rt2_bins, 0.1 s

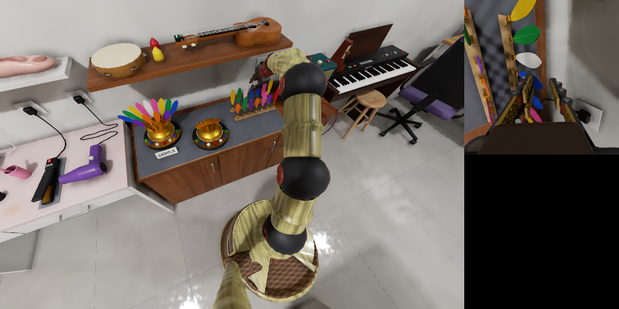R 861 -216 184, 60 6 -80, 80 8 60, 34. Base. Camera 44 169 809, 49 -15 -86, -29 -96 0

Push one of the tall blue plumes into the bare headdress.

0 127 128 129 128 127 128 190 128 128 128
